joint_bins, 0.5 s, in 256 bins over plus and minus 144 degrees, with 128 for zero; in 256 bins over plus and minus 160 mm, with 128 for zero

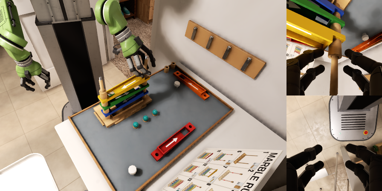R joints -9 -58 22 113 31 -98 -51, 133 -185 799, -9 0 -100, 0 100 0, 44, tips 18 -30 146, 18 30 147, -18 30 146, -18 -30 147. L joints -13 -52 32 123 -4 -100 3, 329 285 964, 41 48 -77, -77 64 -1, 38, tips 18 27 147, 18 -27 146, -18 -27 147, -18 27 146. Torso joints 815. Base. Camera 839 73 1446, -60 24 -76, 31 95 6

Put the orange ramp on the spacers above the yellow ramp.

128 128 129 127 128 128 128 88 128 128 128 128 128 128 128 128 128 128 128 128 115 125 129 133 132 113 143 77 128 128 128 128 128 128 128 128 128 128 128 128 128 128 128 128
